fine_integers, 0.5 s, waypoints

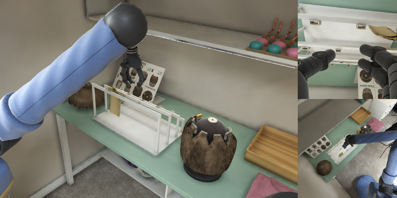R 643 -602 330, 14 -5 -99, 51 86 3, 44, tips 0 -34 176, 15 32 178, -15 32 178. Base. Camera -482 -799 850, 88 9 -47, 12 -99 5
64259,-60175,33031,7897,28844,-117,4410,0,-3428,17626,1517,3242,17832,-1517,3222,17784,0,0,0

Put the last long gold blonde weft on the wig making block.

68444,-46613,33229,12114,25934,377,4404,0,-3437,17623,1517,3251,17826,-1517,3232,17778,-1,0,4
